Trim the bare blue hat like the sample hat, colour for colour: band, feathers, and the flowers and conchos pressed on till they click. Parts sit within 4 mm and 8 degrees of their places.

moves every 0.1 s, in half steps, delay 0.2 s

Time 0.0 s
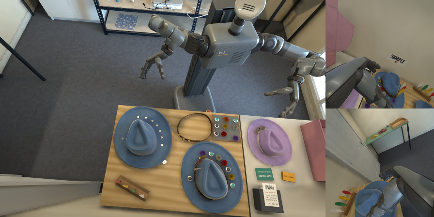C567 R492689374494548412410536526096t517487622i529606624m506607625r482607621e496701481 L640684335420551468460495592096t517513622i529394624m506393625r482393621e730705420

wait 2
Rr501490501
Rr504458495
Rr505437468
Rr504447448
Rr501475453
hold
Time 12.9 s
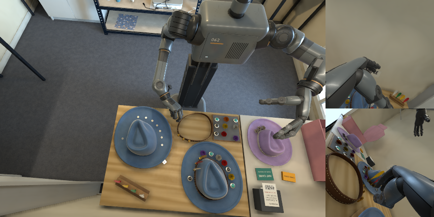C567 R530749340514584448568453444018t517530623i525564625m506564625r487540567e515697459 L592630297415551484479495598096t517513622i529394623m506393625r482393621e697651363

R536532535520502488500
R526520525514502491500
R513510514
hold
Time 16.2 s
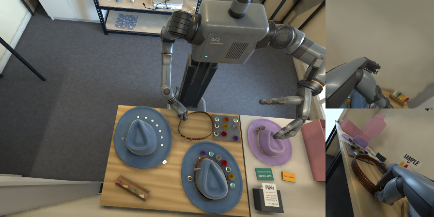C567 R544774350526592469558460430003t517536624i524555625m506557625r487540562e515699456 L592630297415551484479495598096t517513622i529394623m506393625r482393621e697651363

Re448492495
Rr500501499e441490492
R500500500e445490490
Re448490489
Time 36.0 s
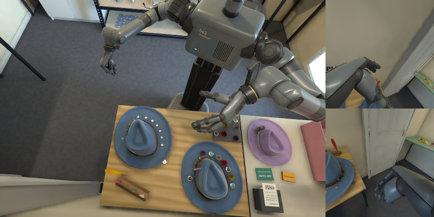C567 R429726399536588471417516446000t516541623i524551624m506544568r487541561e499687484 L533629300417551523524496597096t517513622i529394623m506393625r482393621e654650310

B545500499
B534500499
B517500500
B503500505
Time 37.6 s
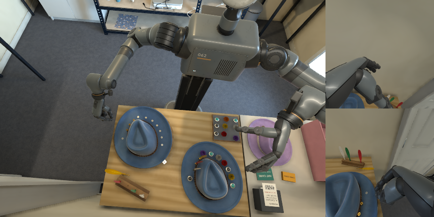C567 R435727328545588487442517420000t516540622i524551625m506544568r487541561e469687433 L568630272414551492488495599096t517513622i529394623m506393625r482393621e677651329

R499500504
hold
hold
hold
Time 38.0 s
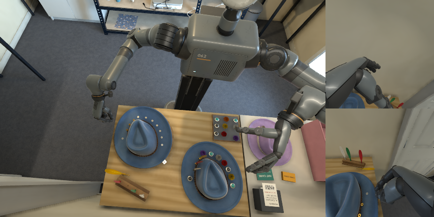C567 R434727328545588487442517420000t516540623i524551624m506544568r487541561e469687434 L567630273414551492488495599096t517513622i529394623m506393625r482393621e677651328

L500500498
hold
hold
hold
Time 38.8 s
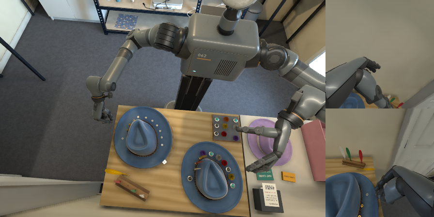C567 R434729324545588487444517419000t516539623i524553625m506544569r487541561e467688430 L567630273414551492488495599096t517513622i529394623m506393625r482393621e677650328

R489534410496492501500m500500504
R489534410496490501500t500492500
R491534410496490501500i500502500
R491532410497490503500
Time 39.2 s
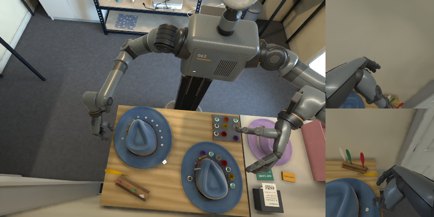C567 R433735307546588488449515415022t516520623i526573625m506544575r487540566e461691418 L566630272414551492488495599096t517513622i529394623m506393625r482393621e677650328

R490534408497490503500
R490534408494492501500
R490534408494492501500
R491536410496490501500
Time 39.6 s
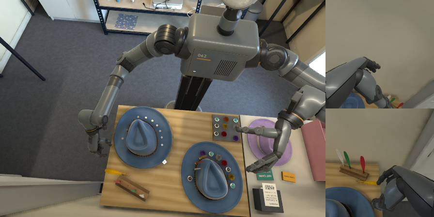C567 R431743287547588490456513411024t517518624i526574625m506544575r487540566e457694398 L567630272414551492488495599096t517513622i529394623m506393625r482393621e677650328

R495544419497492503500
R500552433497494503500
R509560455
R513562475498498500500
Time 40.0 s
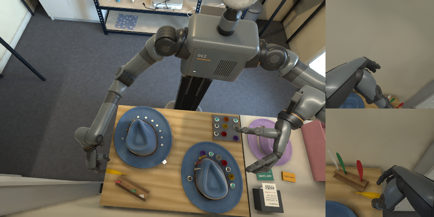C567 R429752268547588490462510408024t517518624i526574625m506544575r487540566e457693375 L567630272414551492488495599096t517513622i529394623m506393625r482393621e677650328

R514552489
R509536496
R504520501
hold
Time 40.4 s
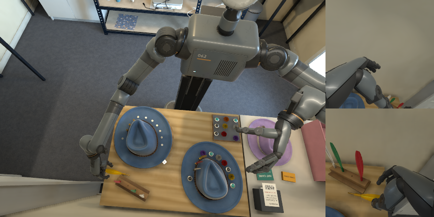C567 R432765263547588491464510407024t517518624i526574625m506544575r487540566e462693362 L567630272414551492488495599096t517513622i529394623m506393625r482393621e677650328

hold
hold
R511516496
R521532493
R521534493500500502500
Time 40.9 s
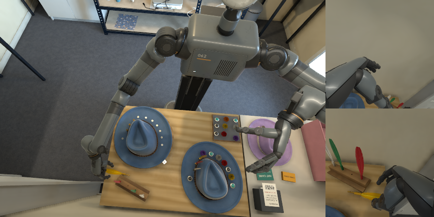C567 R432765263547588490464509407024t517518624i526574625m506544575r487540566e463694362 L567630272414551492488495599096t517513622i529394623m506393625r482393621e677650328

R516530497
R512526497
R508520498
R504512499
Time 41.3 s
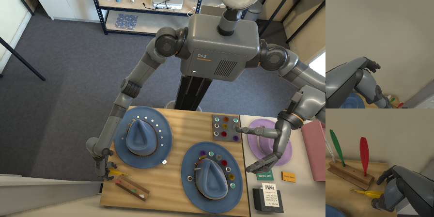C567 R437773262547588491464509407024t517518624i526574625m506544575r487540566e466695358 L567630272414551492488495599096t517513622i529394623m506393625r482393621e677650328

hold
hold
R500498500
hold
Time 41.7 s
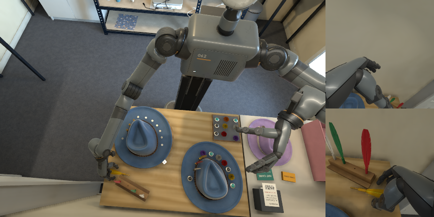C567 R437775262546588491464509407024t517518624i526574625m506544575r487540566e467695357 L567630272414551492488495599096t517513622i529394623m506393625r482393621e677650328

hold
hold
R498500500
hold
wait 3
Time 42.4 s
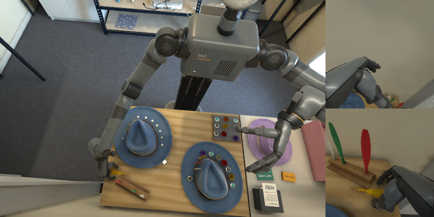C567 R437775262546588491464509407024t517518624i526574625m506544575r487540566e467695357 L567630272414551492488495599096t517513622i529394623m506393625r482393621e677650328

R500502500
R500504500
R500504500
R500504500
R500504502
R500506502
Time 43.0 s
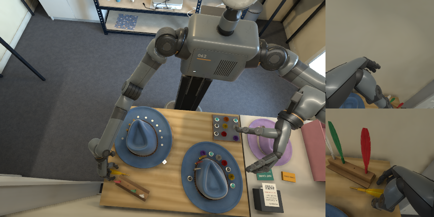C567 R437776261546588491464509407024t517518624i526574625m506544575r487540566e467694356 L567630272414551492488495599096t517513622i529394623m506393625r482393621e677650328

R500500500
hold
hold
hold
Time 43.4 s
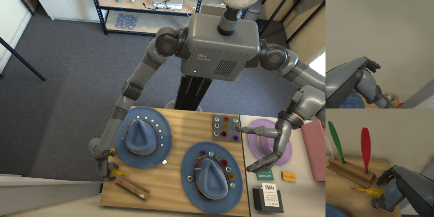C567 R437776262546588490464509407024t517518624i526574625m506544575r487540566e467694356 L567630272414551492488495599096t517513622i529394623m506393625r482393621e677651328

R500500502
Ri500501500
hold
hold
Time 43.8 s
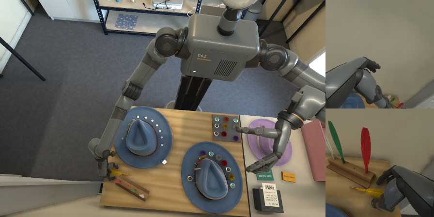C567 R437776262546588491464509407024t517518624i526574625m506544575r487540566e467694356 L567630272414551492488495599096t517513622i529394623m506393625r482393621e677651328

R498498500t500503500i500499500
Rt500506500i499496500
hold
Rt500505500i499495500
Rt500504500i499495500
Rt500504500
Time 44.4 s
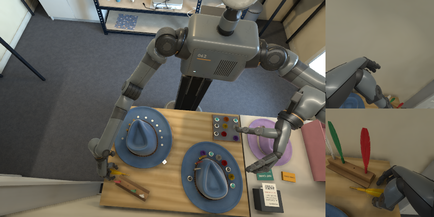C567 R437776262546588491464509407018t517522624i526571625m506544575r487540566e467694356 L567630272414551492488495599096t517513622i529394623m506393625r482393621e677651328

Rt500504500i499495500
Rt500504500i499495500
Rt500504500i500495500
Rt500505500i499495500
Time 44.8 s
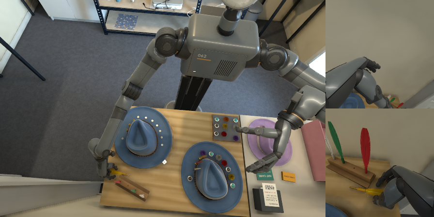C567 R437776262546588491464509407011t517527624i525566625m506544575r487540566e467694356 L567630272414551492488495599096t517513622i529394623m506393625r482393621e677650328

Rt500505500i500495500
Rt500505500i500495500
Rt500505500i500494500
R500500502t500505500i500494500
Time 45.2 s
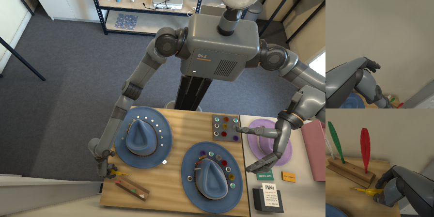C567 R437776262546588491464509407002t517533624i525559625m506544575r487540566e467694356 L567630272414551492488495599096t517513622i529394623m506393625r482393621e677650328

Rt500506500i500494500
Rt500503499i500497499
Rt500505498i499494497m500500498r500500498
Rm500500497r500500497
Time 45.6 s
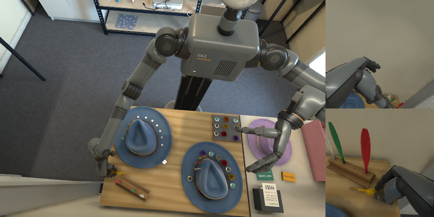C567 R437776262546588491464509407000t517536624i524556626m506544575r487540566e467695357 L567630272414551492488495599096t517513622i529394623m506393625r482393621e677650328

hold
Rt501505498i500496498m500500497r500500497
Rm500500497r500501498
Rt501504499m500500497r500501498
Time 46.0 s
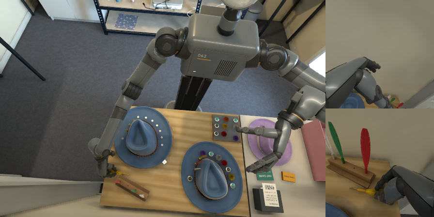C567 R437776262546588491464509407000t516536624i524554625m506544572r487540564e467695357 L567630272414551492488495599096t517513622i529394623m506393625r482393621e677651328

hold
R502500500
R502500498
hold
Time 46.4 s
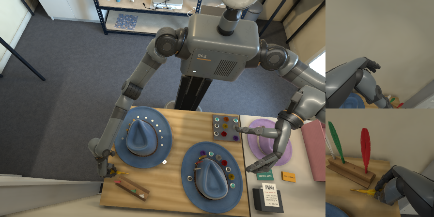C567 R437776262546588491464509407000t516537623i524554625m506544569r487541561e467695357 L567630272414551492488495599096t517513622i529394623m506393625r482393621e677651328

hold
hold
R500502500
R500504502500502500500
R496504509500508500500
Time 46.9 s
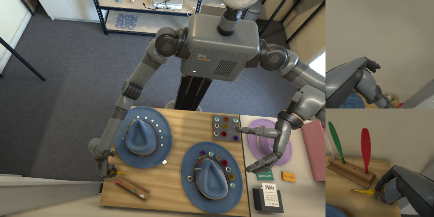C567 R437776262546588491464509407000t516536624i524554625m506544569r487541561e467694356 L567630272414551492488495599096t517513622i529394623m506393625r482393621e677650328

R491504516500514500500
R488504521500516500500
R487504523500518500500
R487504525500518500500
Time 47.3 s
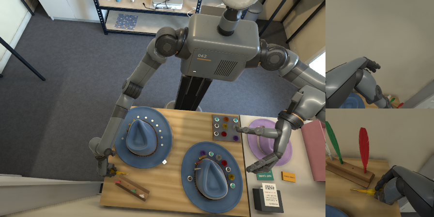C567 R436776263546588487457509410000t517537624i524554625m506544569r487541561e467697362 L567630272414551492488495599096t517513622i529394623m506393625r482393621e677651328

R489504525500516500500t500504499
R489504523500516500500m500500499
R489504523500516500500r500500499
R489504525500516500500
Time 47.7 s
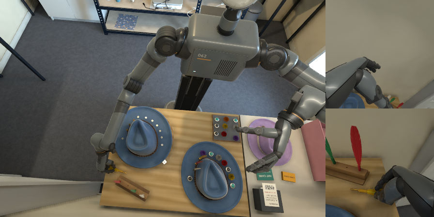C567 R433776268544588482446509416000t517537624i524554625m506544569r487541561e467701370 L567630272414551492488495599096t517513622i529394623m506393625r482393621e677651328

R491504524500516500500
R491504524500514500500
R491504524500514500500
R491504524500514500500
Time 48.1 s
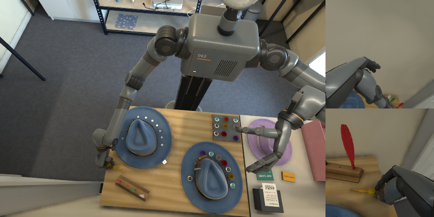C567 R431776272542588477438509422000t518537624i524554625m506544568r487541560e468703376 L567630272414551492488495599096t517513622i529394623m506393625r482393621e677651328

R491504524500514500500
R493504524500512500500
R493504524500512500500
R491504526500512500500
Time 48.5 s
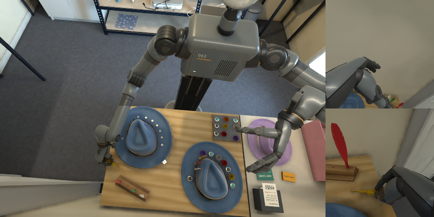C567 R429776277539588472429509430000t518538623i524554625m506544568r487541560e471706382 L567630272414551492488495599096t517513622i529394623m506393625r482393621e677651328

R491504526500512500500
R493504524500512500500
R494502520502510500500
R497502513502506502500
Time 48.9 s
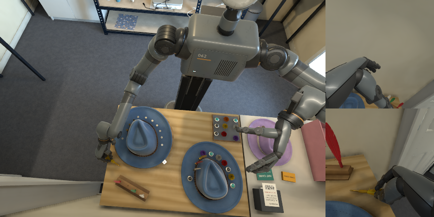C567 R427776282537588469424509436000t518538623i524554625m506544568r487541560e473707386 L567630272414551492488495599096t517513622i529394623m506393625r482393621e677651328

hold
hold
R498492502
R497478503
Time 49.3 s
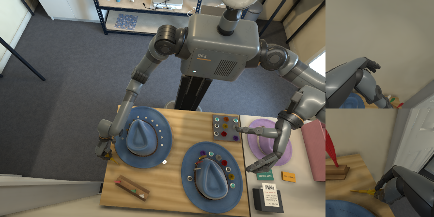C567 R426776284534588468421509440000t518538623i524554625m506544568r487541560e475708388 L567630272414551492488495599096t517513622i529394623m506393625r482393621e677651328

R495462503500500498500
R493456506499502496500
R491458506502508489500t500500499i500501499m500500501r500500501e485490514
R488466509504512483500t500494500i501507500m500500504r500499504
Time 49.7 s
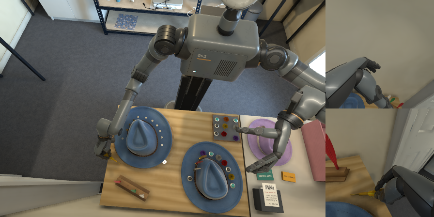C567 R426772285535588468421510440000t517538623i524553624m506544568r487541560e474708390 L566630272414551492488495599096t517513622i529394623m506393625r482393621e677651328

R484472510505516476500t500491501i501511501m500500506r500499506
R482476510506518472500t500491501i501511501m500500506
R480478512508520472500
R483478514508520472500i500502500
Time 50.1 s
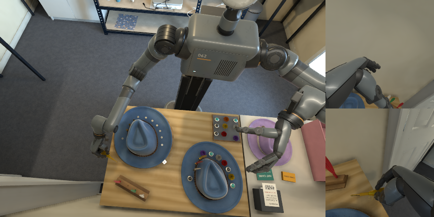C567 R423764287542584466417521447001t517534623i525559624m506543572r487540564e471706391 L567630272414551492488495599096t517513622i529394623m506393625r482393621e677650328

R484478512506520472500
R482478512506520472500
R483478514508520472500
R483478514508520470500
